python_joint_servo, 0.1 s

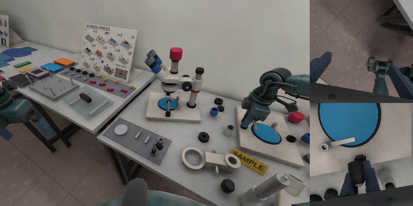R joints 101 75 -113 98 -89 78 -38, 428 -427 812, 0 0 -100, -87 49 0, 13. L joints 99 74 -96 110 93 -92 36, 408 362 887, -1 1 -100, 0 -100 -1, 110. Torso joints 296. Base. Camera 113 -10 1232, 75 -9 -65, -12 -99 0
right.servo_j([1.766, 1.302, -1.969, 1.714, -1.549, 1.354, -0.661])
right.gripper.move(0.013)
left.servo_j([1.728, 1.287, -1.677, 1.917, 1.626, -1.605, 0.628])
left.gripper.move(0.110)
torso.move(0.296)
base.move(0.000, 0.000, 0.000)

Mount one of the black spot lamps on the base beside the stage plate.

right.servo_j([1.762, 1.304, -1.968, 1.710, -1.542, 1.347, -0.668])
right.gripper.move(0.034)
